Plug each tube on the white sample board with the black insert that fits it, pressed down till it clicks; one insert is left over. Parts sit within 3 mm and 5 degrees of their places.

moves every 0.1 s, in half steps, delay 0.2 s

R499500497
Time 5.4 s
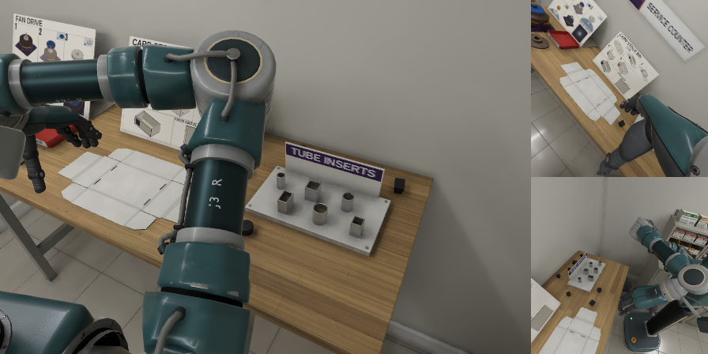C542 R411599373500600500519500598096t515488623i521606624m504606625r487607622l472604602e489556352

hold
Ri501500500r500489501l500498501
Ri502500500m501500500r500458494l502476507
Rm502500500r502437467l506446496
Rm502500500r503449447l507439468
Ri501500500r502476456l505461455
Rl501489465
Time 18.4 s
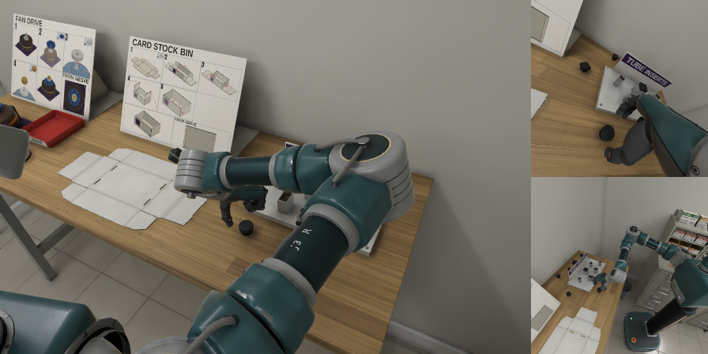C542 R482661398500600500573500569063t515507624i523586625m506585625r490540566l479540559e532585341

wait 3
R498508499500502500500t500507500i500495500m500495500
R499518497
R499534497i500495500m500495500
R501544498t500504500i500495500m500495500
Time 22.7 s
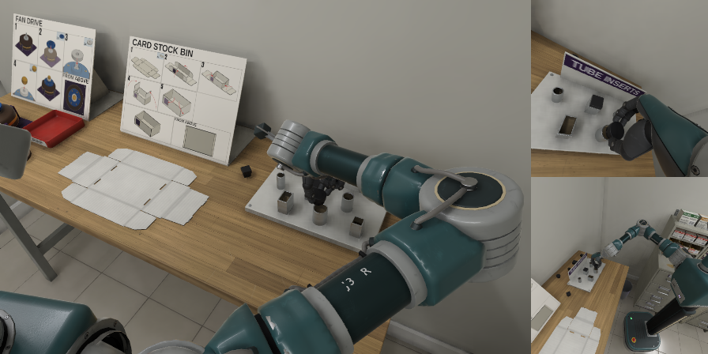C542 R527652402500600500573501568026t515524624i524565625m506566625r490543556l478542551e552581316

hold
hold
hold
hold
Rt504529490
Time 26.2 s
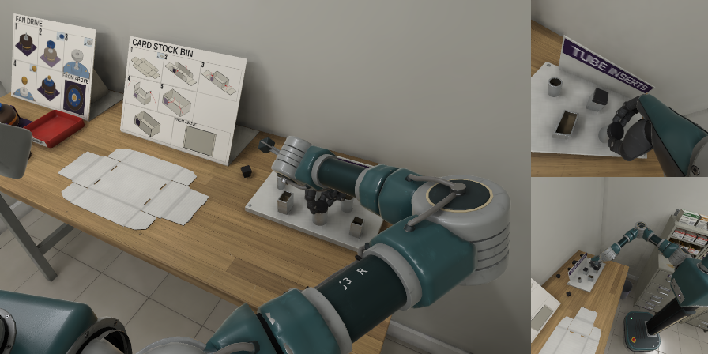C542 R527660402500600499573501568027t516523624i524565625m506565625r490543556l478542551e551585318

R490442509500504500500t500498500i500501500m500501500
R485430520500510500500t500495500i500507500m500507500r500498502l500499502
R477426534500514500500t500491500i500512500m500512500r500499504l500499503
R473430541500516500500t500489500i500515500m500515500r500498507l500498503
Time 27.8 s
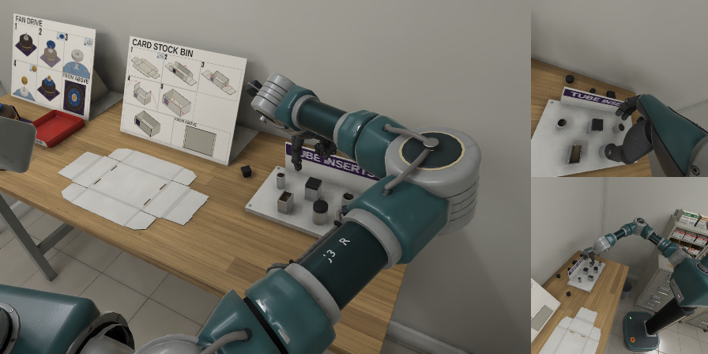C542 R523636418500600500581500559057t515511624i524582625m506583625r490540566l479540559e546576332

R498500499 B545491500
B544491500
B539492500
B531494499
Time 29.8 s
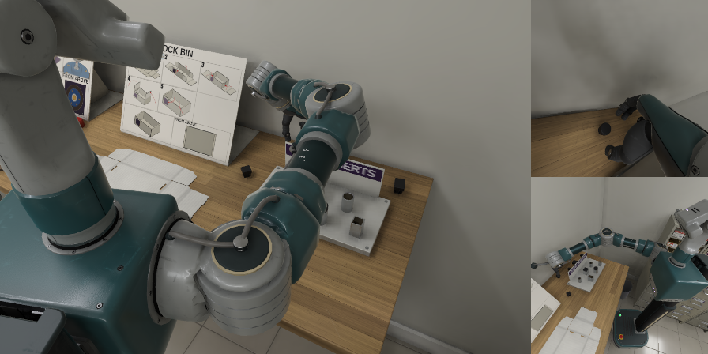C542 R520660470500600500594500533057t515511624i524582625m506583625r490540566l479540559e526591385

R499498497
hold
hold
hold
hold
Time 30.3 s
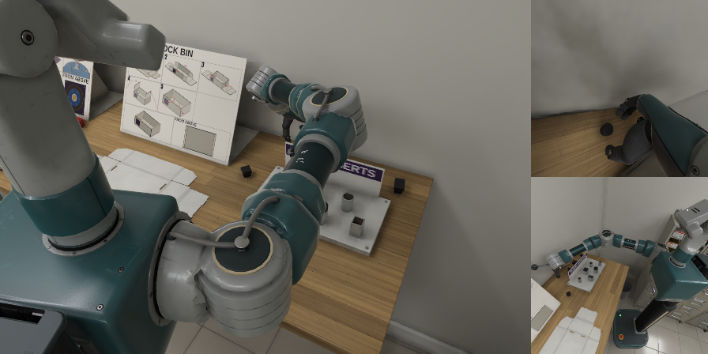C542 R520661470500600500594500533057t515511624i524582625m506583625r490540566l479540559e526592385

R500506500t500505500i500495500m500495500
R503516503
R502532505t500505500i500495500m500495500
R502542505t500504500i500495500m500495500
R499536502500500500500t500504500m500495500
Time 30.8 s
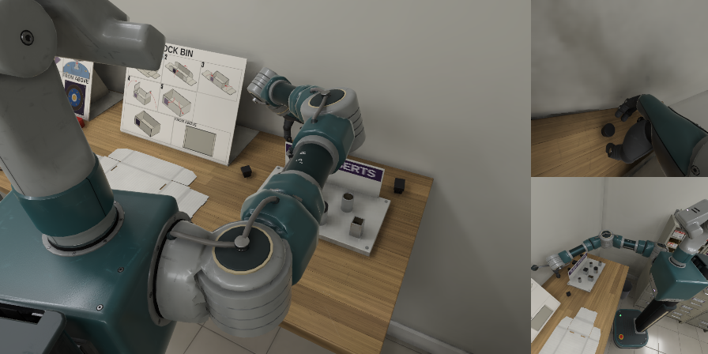C542 R521665471500600500594500533048t515515624i524577625m506578625r490540566l479540559e525594386

R499524497t499504500i500495500m500495500
R499510497t499504500i500496500m500495500
R499502497t500504500i500496500m500495500
Rt500504500i500496500m500495500
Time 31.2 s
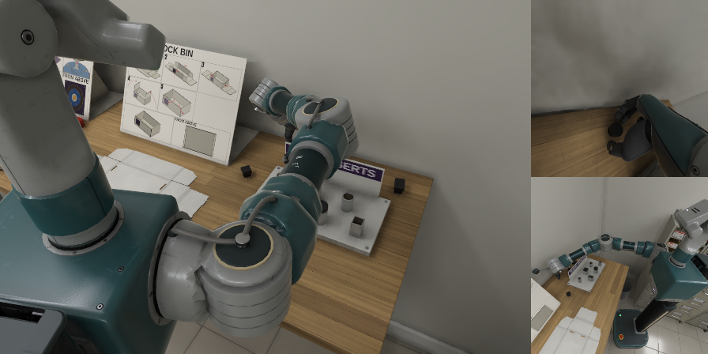C542 R521671471500600500594500533037t515520624i524572625m506572625r490540566l479540559e523598386

Rt500504500i500496500m500495500
Rt500505500i500496500m500495500
Rt500505500i500496500m500495500
Rt500505500i500496500m500495500
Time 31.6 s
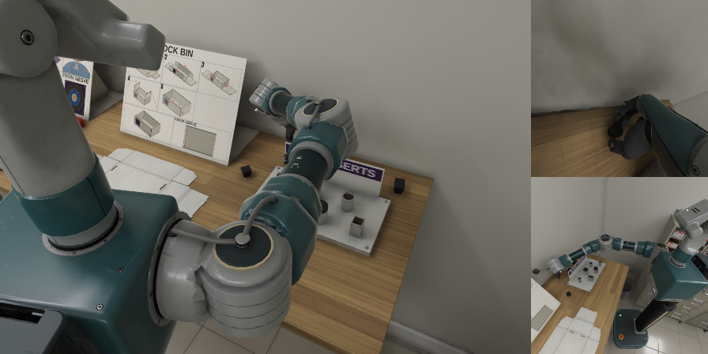C542 R521671471500600500594500533027t515524624i524567625m506565625r490540566l479540559e523598386

Rt500499500i500496500m501500500
Ri500498500
Rt501513497i499496499m500494497r500500499
Rt502525492i498492497m499488495r500500497l500500497
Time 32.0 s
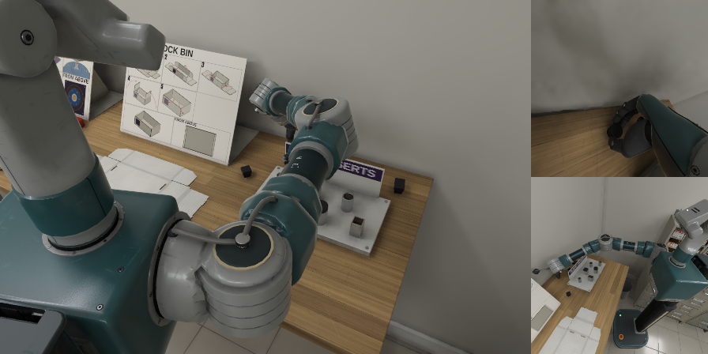C542 R521671471500600500594500533025t515524625i524564625m507564626r490540566l479540559e523598386

hold
Rt502522493i499491497r500500497l501500497
Ri499490497r500500497l501501498
Rt501520494l501501498
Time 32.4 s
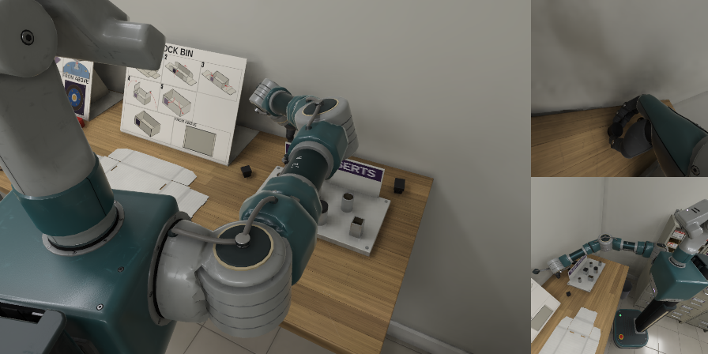C542 R521671471500600500594500533021t516528624i524564625m506564625r490540563l479540556e523598386

Rr500500497l500500498
Rr500501497l500500498
R499496497
R499486496i498490497r500501498l500501498
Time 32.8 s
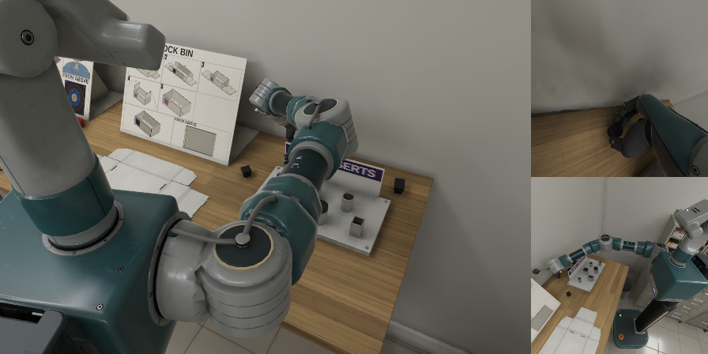C542 R521671471500600500594500533021t516528624i524564625m506564625r490540559l479540554e523598386

R500470494
R504448482
R511428468500498500500r500501499l500501499
R520416450500494500500t501522493i498489496m500488495
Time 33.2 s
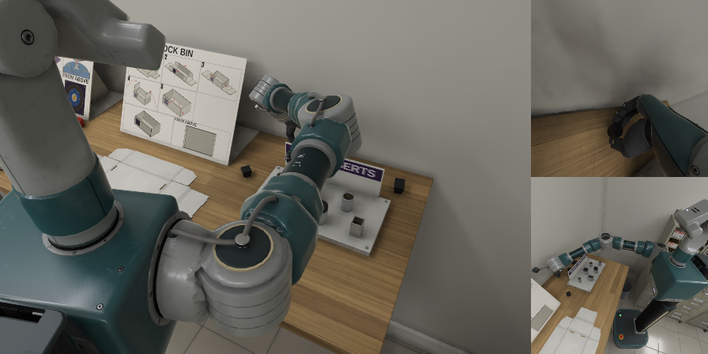C542 R522665470500600500594500533021t516528624i524564625m506563625r490541557l478541552e527594385

R525414435500490500500t501525492i498488496m500486495r500501499
R529418423500488500500t502527490i498486495m499485494r500501499
R529426417500486500500t502529489
R527436410498482499500m499485493r499501499
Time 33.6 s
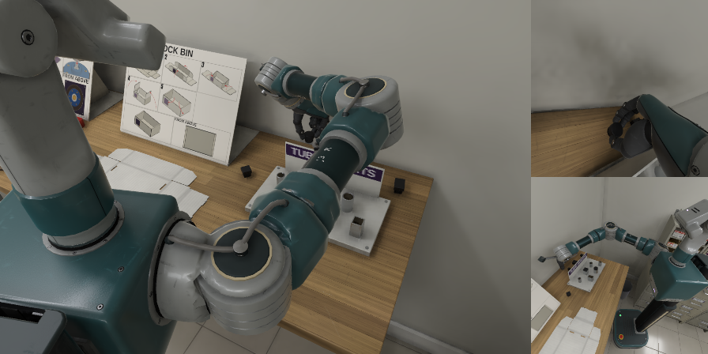C542 R527648457500600501592500539020t515528624i524563625m506563626r490542556l478542551e543582375

R527450404498480499500
R531474399498480499500
R533498395498482499500
R534524397498480499500
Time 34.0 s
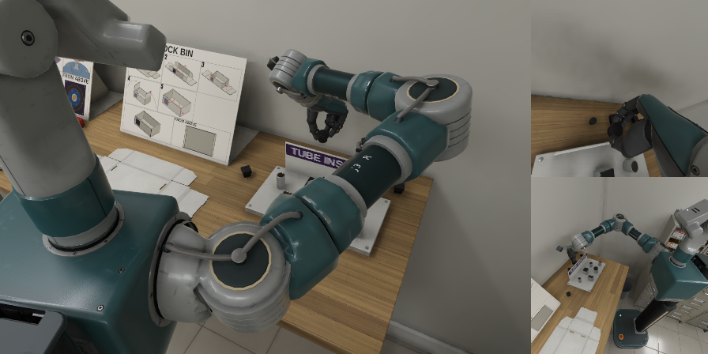C542 R534638437500600501586499551020t515528624i524563625m506563625r489543556l478542551e560576356

R531542405499476502500
R534552416499476502500
R533552429500480500500
R524546455498488499500
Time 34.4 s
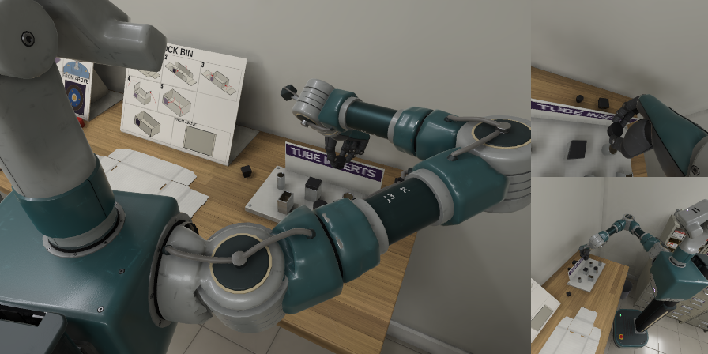C542 R541645417500600501576500565020t515528624i524563625m506563625r489543556l478542551e572582335

R510536478e505508479
R500520494
hold
hold
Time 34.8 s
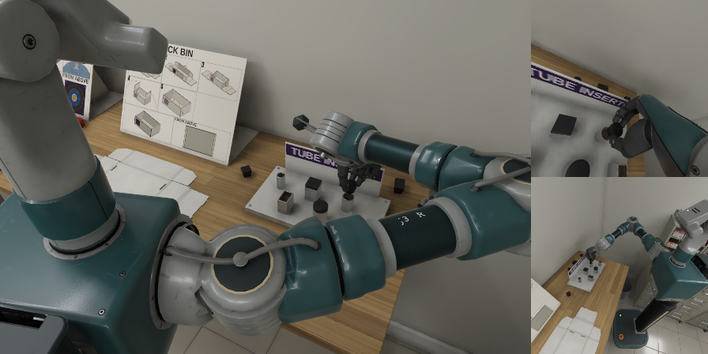C542 R545653411500600500573500569020t515528624i524563625m506563625r489543556l478542551e574584328

hold
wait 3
R498504499
R499514497
R497522497
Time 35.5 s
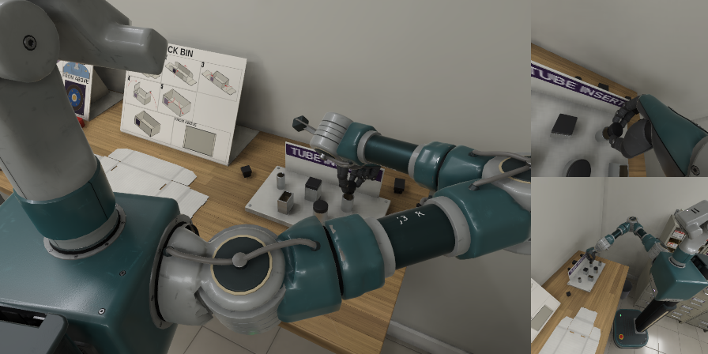C542 R545653411500600500573500569020t515528624i524563625m506563625r489543556l478542551e574585328

R497526497
R498526499
R498524499
R498520499
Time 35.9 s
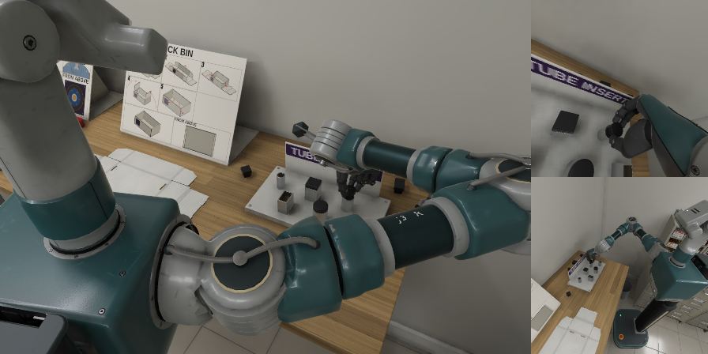C542 R545658411500600499573501569020t515528624i524563625m506563625r489543556l478542551e574586329

R499516497
R499518497
R499518497
R499518497
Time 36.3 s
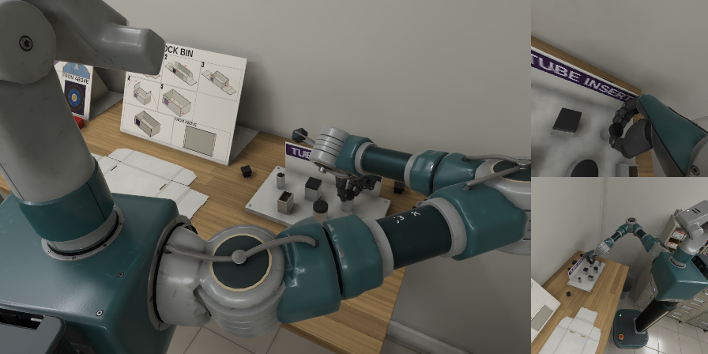C542 R545661411500600500573500569020t515528624i524563625m506562625r489543556l478542551e574587330

R499518497
R499520497
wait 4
R499520497
hold
hold
R500496500
R501490498
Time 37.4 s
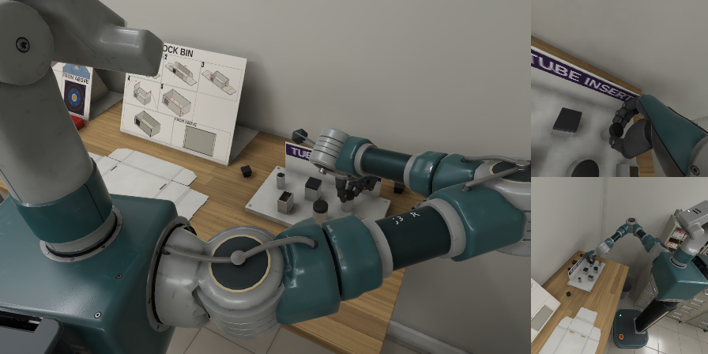C542 R545661411500600501573500568020t515527624i524562624m506562624r489543556l478542551e574587330

hold
hold
hold
R498492499t501516496i499494498m500493497
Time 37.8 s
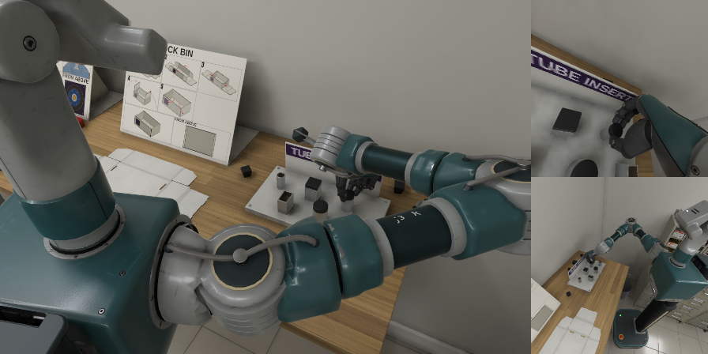C542 R545660411500600499573501569020t515527624i524563625m506562625r489543556l478542551e574587329

R498490499t500499500i500499500m500499500
R498480499i500501500m500501500
R498466499t500499500i500501500m500501500
R497444501t500499500i500502500m500502500
R495428509t500495500i500508500m500508500r500500503l501498502
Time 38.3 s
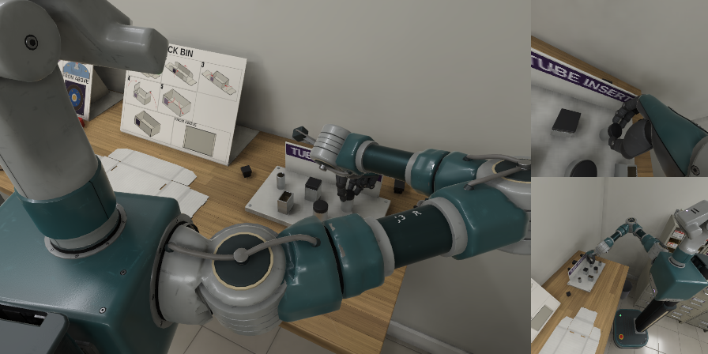C542 R545658411500600500573500568023t515525624i524563625m506563625r489543556l478542551e574586328

R491422537t500490500i500513501m500513500r500499504l500499503
R485430567t500490500i499513501m500514500r500498507l501498506
R481454591l500499504e472470573
R481480602r500500504e461472586
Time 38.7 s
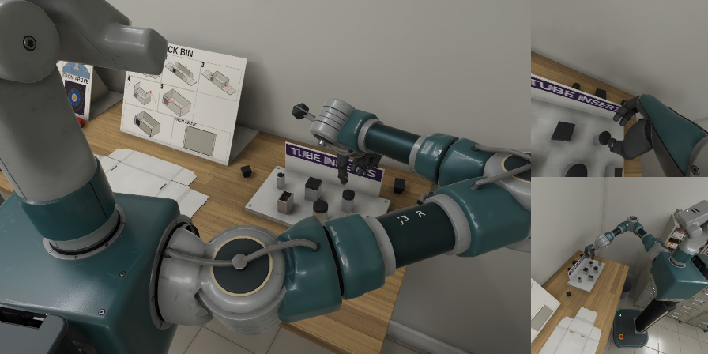C542 R544643417500600500573500568039t515519624i524574625m506573625r490542559l478541553e572581333

R480500605r500500502l500500502e456488588
R481516603r500500502e453502585
R481536597
R485554586r500500502l501500501
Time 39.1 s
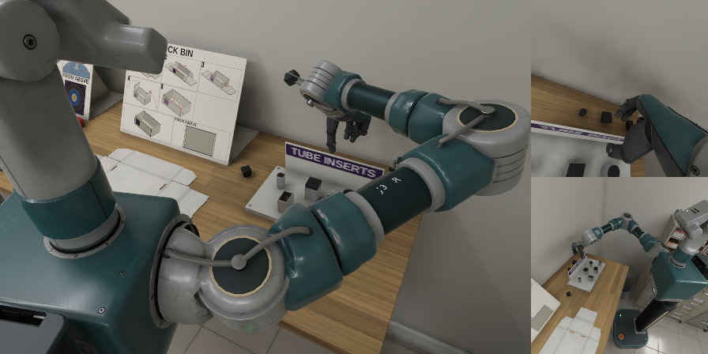C542 R540640439500600499573501568050t515514624i523579626m506579625r490541564l478540558e562577352

R488572559
R493580532
R497568509l500499501
R500546500
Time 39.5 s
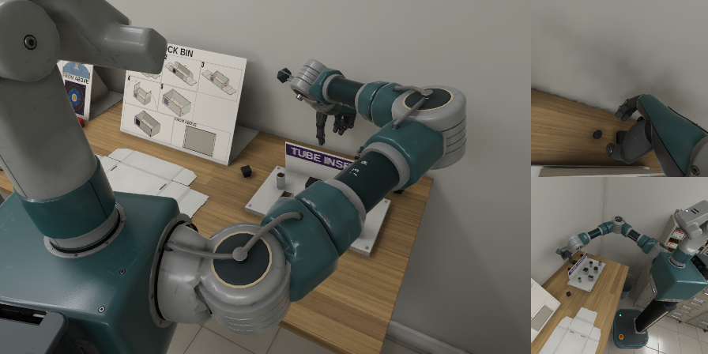C542 R538652455500600499573501569050t515514624i523579626m506580625r490541566l479540559e554584365

R499524497
hold
hold
hold
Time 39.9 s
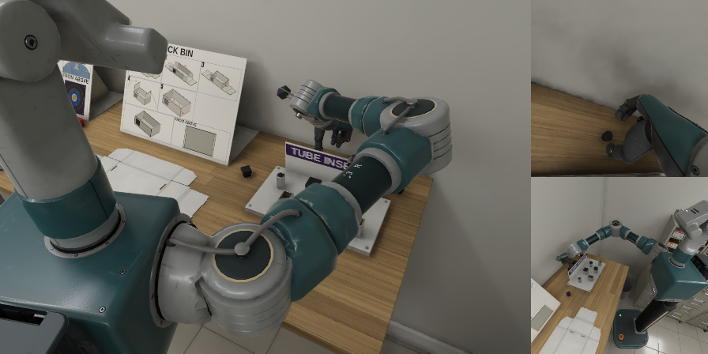C542 R538661456500600500573500568050t515514624i523579626m506580625r490541566l478539560e554587366

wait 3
R498506495t500505500i500495500m501495500
R499518491
R500534489t500505500i500494500m500495500
R499544491t500504500i500493500m500495500
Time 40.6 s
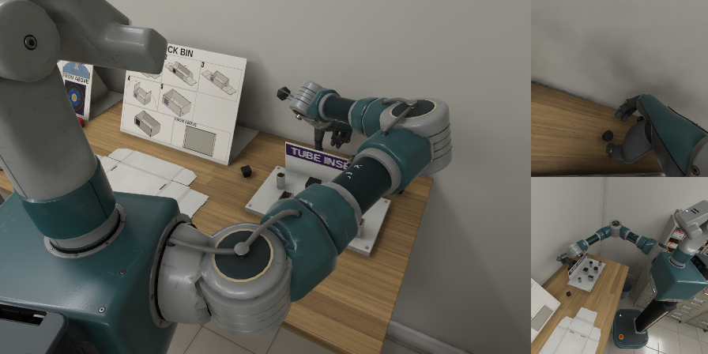C542 R538662455500600500573500569046t515516624i523577626m506577625r490541566l478539560e554588365

R498538495t500504500i500494500m500495500
R497526497t500504500i500493500m500495500
Rt500504500i500493500m500495500
R499504497t500505500i500493500m500495500
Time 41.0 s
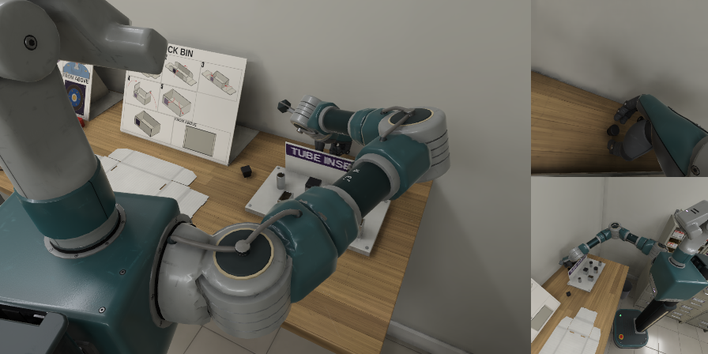C542 R538670454500600500573500569034t515521625i523569626m507571625r490541566l478539560e553592366

Rt500505500i500493500m500495500
Rt500505500i500493500m500495500
Rt500505500i500495499m500495500
Rt500503500m500495500
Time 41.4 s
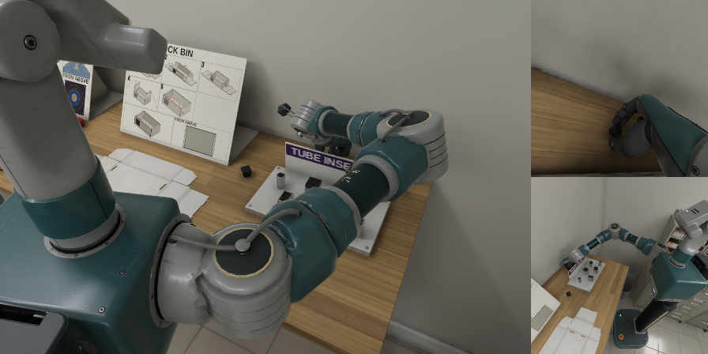C542 R538671454500600500573500569021t515526625i524560626m506565625r490541566l478539560e553592366

Rt500500499m500495500
Rt501507498i499496499m500498499
R496496499t502519495i498491497m499495497r500500497l501501498
R496486499t502525492i498489496m499492495
